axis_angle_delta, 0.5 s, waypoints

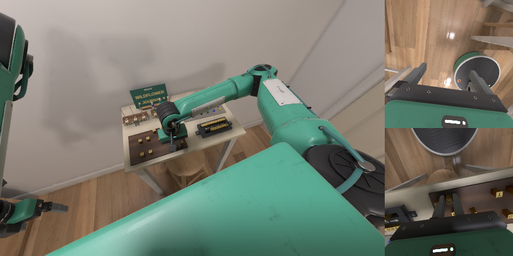R 422 -82 34, 0 -1 -100, 10 99 -1, 20. L 344 421 33, 0 0 -100, 0 -100 0, 110. Base. Head -24 53. Camera 122 -31 561, 54 -25 -80, -41 -91 0

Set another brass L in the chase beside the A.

right position: 0.0 0.0 0.5; gripper: 0.0
left position: 0.0 0.0 0.0; rotation: -0.17 -0.99 -0.05 0.1
base: 0.0 0.0 0.0
